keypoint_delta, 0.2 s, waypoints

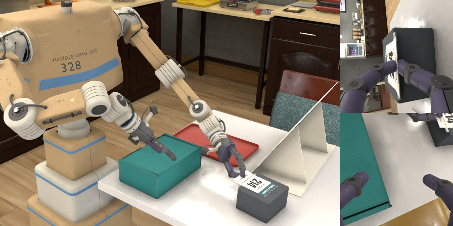R -4 660 1134, 64 75 20, 50 -20 -84, 70, tips 0 -44 146, 0 43 146. L 238 735 1133, 35 28 -89, -20 95 22, 0, tips 0 6 145, 0 -5 146. Base. Camera 816, 1 42 91, 100 -2 0

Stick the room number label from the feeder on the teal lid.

R500500500498501504502499496t500500500i500500500 L500496501498505501500496498t500480489i500530481
